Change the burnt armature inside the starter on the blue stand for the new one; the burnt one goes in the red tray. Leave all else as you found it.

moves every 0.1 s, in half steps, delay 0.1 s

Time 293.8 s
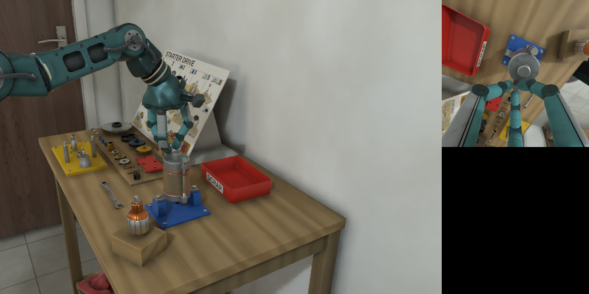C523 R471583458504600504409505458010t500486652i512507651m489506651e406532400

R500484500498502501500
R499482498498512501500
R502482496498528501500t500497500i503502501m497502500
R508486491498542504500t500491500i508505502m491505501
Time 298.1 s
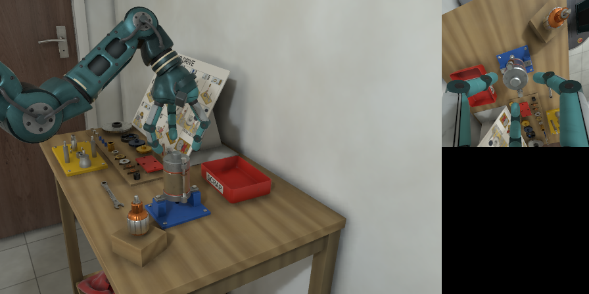C523 R475579450500600500405500531072t500456652i538522652m462522652e418551413

R500502500498528501500
R500502500500522500500
R500500500500514500500
hold
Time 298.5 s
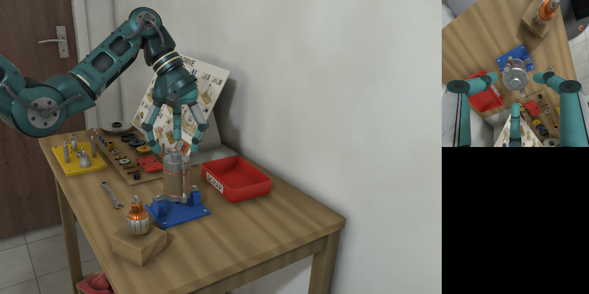C523 R475579450500600500411500546072t500456652i538522652m462522652e419549414

hold
hold
hold
R499528498
R499556498500502500500
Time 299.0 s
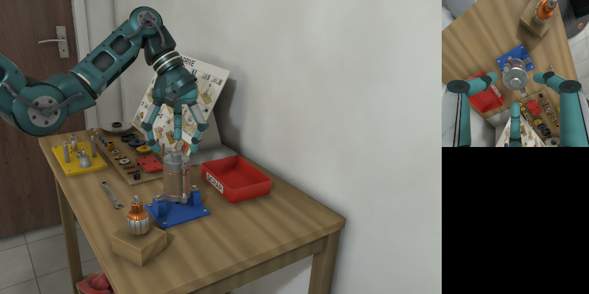C523 R475580450500600500412500547072t500456652i538522652m462522652e419550414

R496568498
R497564500
R500558500
R500546500
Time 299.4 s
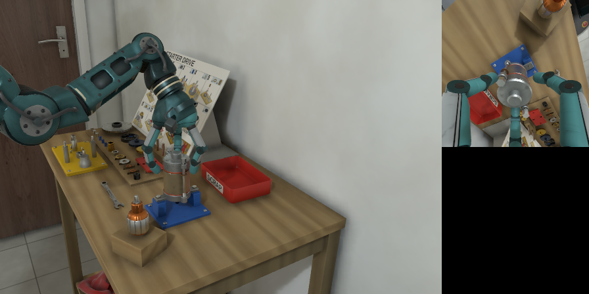C523 R475594450500600500412500547072t500456652i538522652m462522652e416553412

R500526500
R500508500
hold
Rt500503500i498499500m502499500
Rt500508500i493496500m507496500
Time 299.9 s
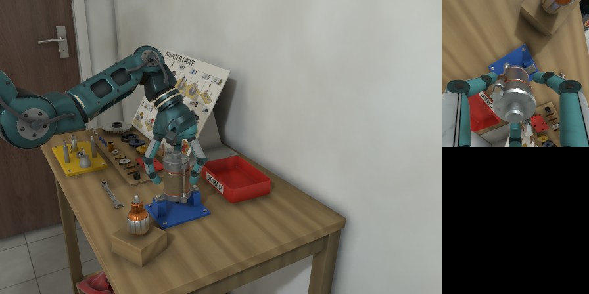C523 R475597450500600500412500547072t500456652i538522652m462522652e416553411

Rt500512500i490494500m510494500
Rt500512500i490494500m510494500
Rt500501500i497498500m503498500
Rt500505498i494496498m506496498
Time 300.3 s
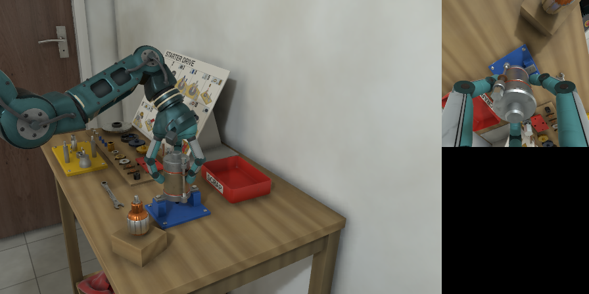C523 R475597450500600500412500547054t500465653i531518653m469518653e416553411

Rt500514495i483490493m517490493
Rt500522492i474485488m526485488
Rt500521492
R498498501m524486489
R498496501i476486489
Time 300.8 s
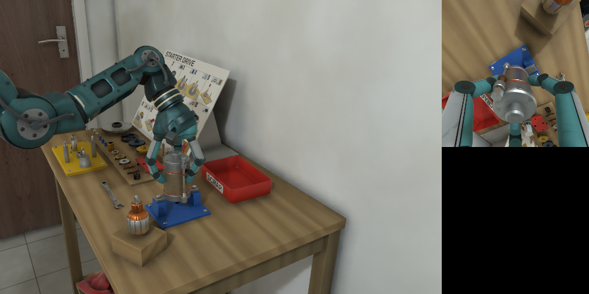C523 R475598450500600500412500547051t500466652i529517652m470517652e416553411

R500494500
R500490500
R500488500
R500486500
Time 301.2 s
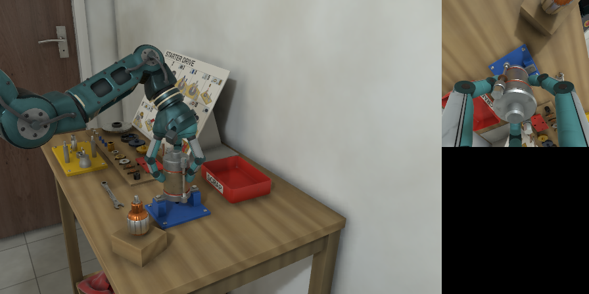C523 R475596450500600500412500547051t500466652i529517652m470517652e416553411

R500488500
R502490499
R502490499
hold
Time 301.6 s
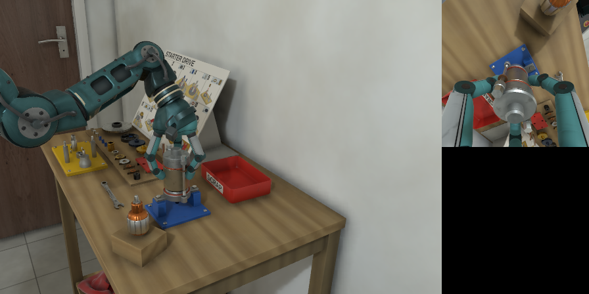C523 R475595450500600500412500547051t500466652i529517652m470517652e416553411

R500494500
hold
hold
R499462498
R499426498
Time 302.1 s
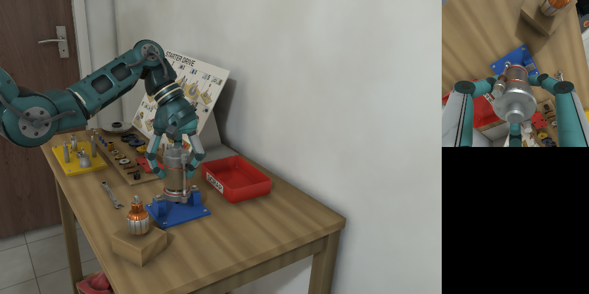C523 R475594450500600500412500547051t500466652i529517652m470517652e416553411

R500400500
R500402494500498500500
R515420471500494500500
R533448443500490500500
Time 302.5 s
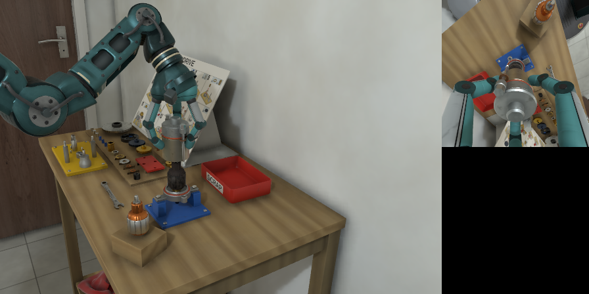C523 R476575449500600500411500546051t500468651i530517652m470517652e419549415

R546474421498488501500
R553494413500486500500t500517493i475485488m525485488
R550518413500486500500
R543538424500486500500
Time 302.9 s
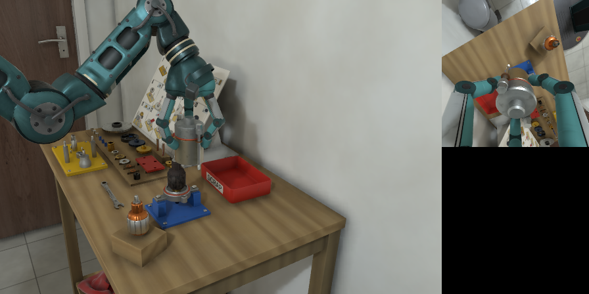C523 R486571433500600500408500538051t500468651i530517652m470517652e425549408

R527564451
R512586477500496500500
R503600495
R500602500
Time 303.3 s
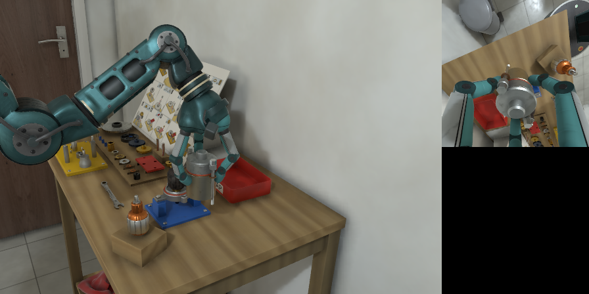C523 R491586424499600500406499533051t500468651i530517652m470517652e423554399

R498600501
R499588498
R499566498
R499542498
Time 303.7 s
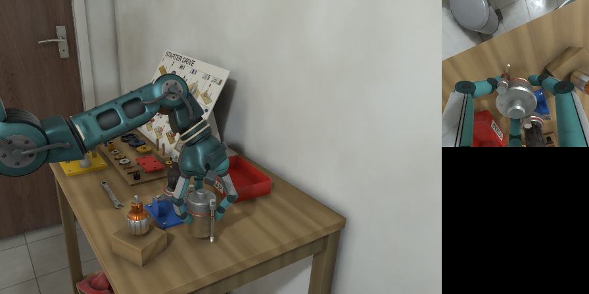C523 R491608424499600500406499533051t500468651i530517652m470517652e418558396

R500524500
R500516500
Rt500516495i473486488m526486488
R499510498i474486488m526486488
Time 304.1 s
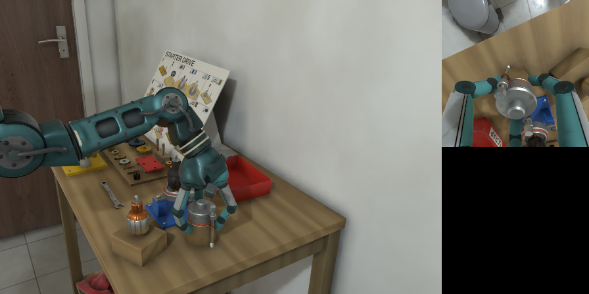C523 R491611424500600500406500533051t500469651i530517652m470517652e418558396

Ri474486488m526486488
Rt500516494i474487488m526486488
R497512500t500515495i476488490m524488490
Rt500507498i489494497m511494497
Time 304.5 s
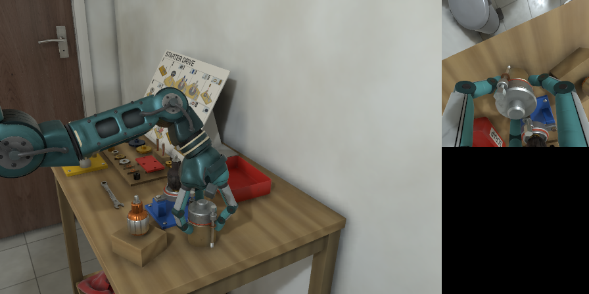C523 R491611424500600500406500533051t500468651i530517652m470517652e418558396

Rt500499500i500500501m500500501
Ri501500500m499500500
Rt500498500i501501500m499501500
Rt500498500i501501500m499501500
Rt500497500i503502500m497502500
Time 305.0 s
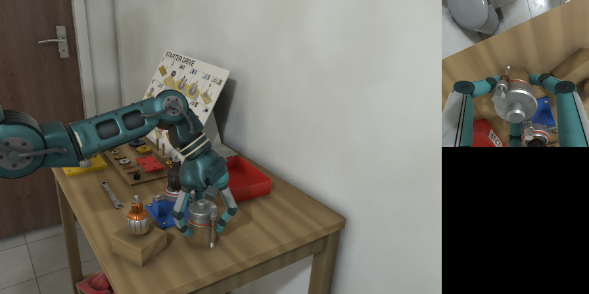C523 R491612424500600500406500533055t500466651i532518652m468519652e418559396

R497500500t500490500i507504500m493504500
Rt500492501i506503500
Rt500494501m497502500
R501498502
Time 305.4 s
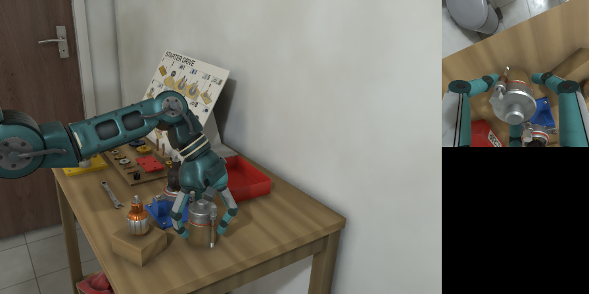C523 R491613424499600500406499533070t500457652i537522652m462522652e418559396

R500472500t500499500
R500436500
R498408501500498500500
R495396510500494500500
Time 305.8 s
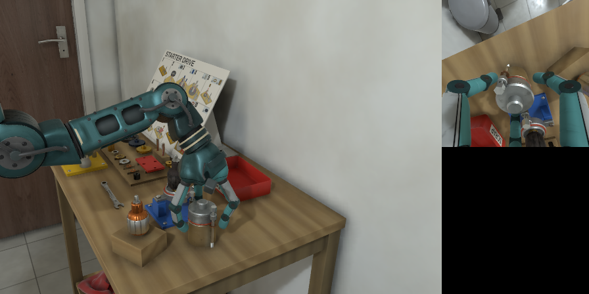C523 R491604424500600500406500533071t500456652i538522652m462522652e419558396

R484400527500484500500
R473414549500472500500
R464440562498464501500
R460460568498462501500
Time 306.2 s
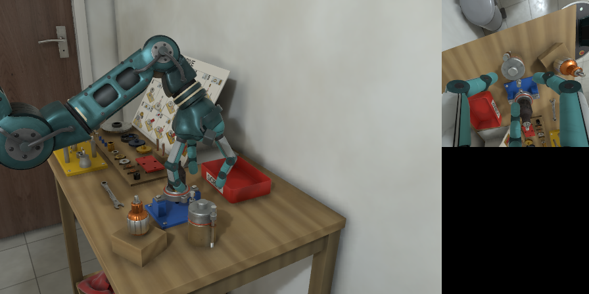C523 R487585431500600500402500519071t500456652i538522652m462522652e420556401

R459480569500462500500
R461492565500462500500
R467500557501466502500
R474500546501472502500
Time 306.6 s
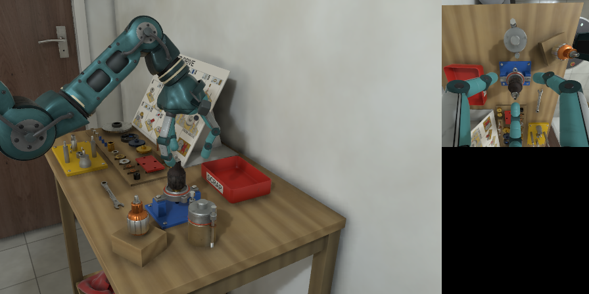C523 R479581443501600499400500494071t500456652i538522652m462522652e417555405

R482500528500484500500
R492500512500494500500
hold
hold
